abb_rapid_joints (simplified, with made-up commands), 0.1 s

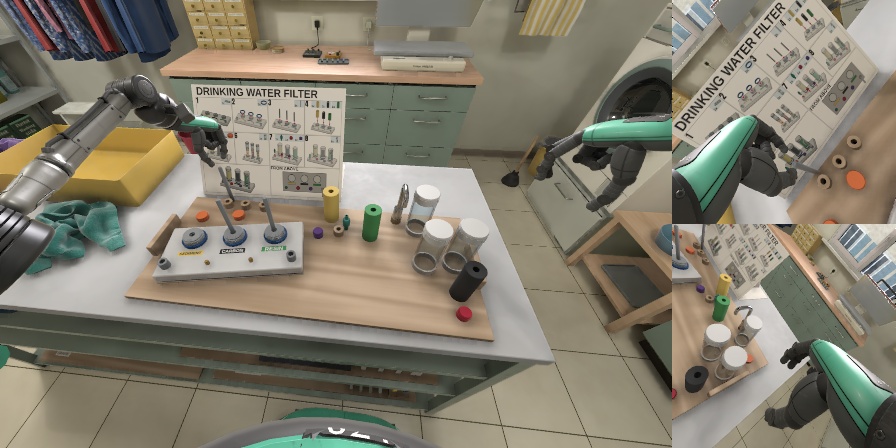R joints 73 83 -60 110 94 -63 -5, 472 -326 1122, 2 1 -100, 86 50 2, 68, tips 15 5 124, 24 89 125, 6 89 125, -10 40 66, -22 39 60. L joints 64 47 -44 57 74 -64 -22, 639 395 1014, 0 0 -100, -94 34 0, 14, tips 15 -27 124, 15 -67 126, 6 -43 74, -10 -40 66, -22 -39 59. Torso joints 335. Base. Head 7 45. Camera 99 10 1391, 67 9 -74, 12 -99 -1
T_ROB_R: MoveAbsJ [73.5,83.2,-60.3,109.7,94.5,-63.0,-4.7], v10, fine, tool0;
T_ROB_R: g_MoveTo 68.4;
T_ROB_R: Set_thumb [14.5,5.2,124.0];
T_ROB_R: Set_index [23.7,88.7,124.8];
T_ROB_R: Set_middle [6.3,88.6,125.1];
T_ROB_R: Set_ring [-10.0,40.4,66.0];
T_ROB_R: Set_little [-21.6,38.7,59.7];
T_ROB_L: MoveAbsJ [63.9,47.3,-44.2,57.4,74.3,-64.0,-21.8], v10, fine, tool0;
T_ROB_L: g_MoveTo 13.7;
T_ROB_L: Set_thumb [15.0,-26.6,124.0];
T_ROB_L: Set_index [15.4,-67.2,125.5];
T_ROB_L: Set_middle [6.3,-43.3,74.4];
T_ROB_L: Set_ring [-9.9,-40.1,66.4];
T_ROB_L: Set_little [-21.6,-38.6,59.2];
Set_torso [335.2];
Set_base [0.0,0.0,0.0];
Set_head [7.1,44.9];

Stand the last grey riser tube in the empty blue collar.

T_ROB_R: Set_thumb [14.6,5.4,124.0];
T_ROB_R: Set_index [23.7,89.2,125.0];
T_ROB_R: Set_middle [6.2,88.3,125.2];
T_ROB_R: Set_ring [-10.1,40.5,65.2];
T_ROB_R: Set_little [-21.4,38.6,59.7];
T_ROB_L: MoveAbsJ [62.9,46.6,-44.1,56.1,74.4,-62.6,-23.0], v80, fine, tool0;
T_ROB_L: Set_thumb [15.0,-26.7,124.0];
T_ROB_L: Set_index [15.2,-67.3,125.5];
T_ROB_L: Set_middle [6.2,-43.3,74.5];
T_ROB_L: Set_ring [-10.0,-40.1,66.5];
T_ROB_L: Set_little [-21.5,-39.3,58.8];
Set_base [0.0,0.1,0.0];
